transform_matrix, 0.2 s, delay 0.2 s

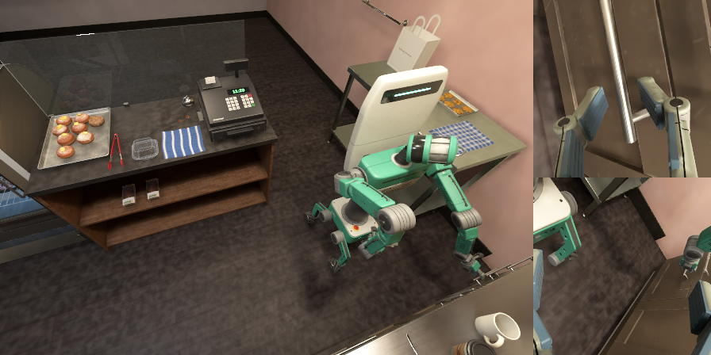R 296 -112 681, -20 84 -51, 71 48 51, 116. L 640 492 422, 66 47 -59, 66 1 75, 32. Base. Camera 551 -959 1921, -56 24 -80, 34 94 4
right matrix: -0.674 0.713 -0.196 0.296 0.265 0.480 0.836 -0.112 0.690 0.512 -0.512 0.681; gripper: 0.116
left matrix: -0.353 0.665 0.658 0.640 0.883 0.006 0.469 0.492 0.308 0.747 -0.589 0.422; gripper: 0.032
base: 0.000 0.000 0.000

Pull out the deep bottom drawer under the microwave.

right matrix: -0.674 0.713 -0.196 0.295 0.265 0.480 0.836 -0.112 0.690 0.511 -0.512 0.681
left matrix: -0.353 0.663 0.660 0.652 0.884 0.005 0.468 0.500 0.307 0.748 -0.588 0.411
